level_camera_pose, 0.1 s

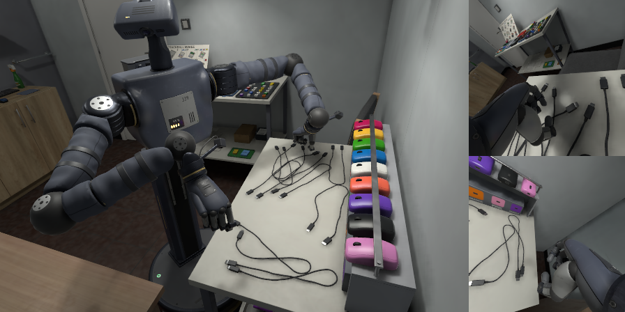R -78 511 523, 0 100 0, 63 0 -78, 12, tips 17 27 106, 18 66 108, 6 43 74, -10 40 66, -21 39 59. L 261 626 1077, 6 100 6, 33 4 -94, 12, tips 17 -28 107, 18 -66 107, 6 -43 74, -10 -40 66, -21 -39 59. Base. Camera 672, -4 51 86, 100 8 0
R480628381500600500563500422012t500500500i500500500m500500500r500500500l500500500 L565657519506600506533504406012t500500500i500500500m500500500r500500500l500500500 B500500500

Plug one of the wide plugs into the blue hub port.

R481628381500600500563500422012r500500501 L569661521506600506533504406012t500500501m499500500l501500500
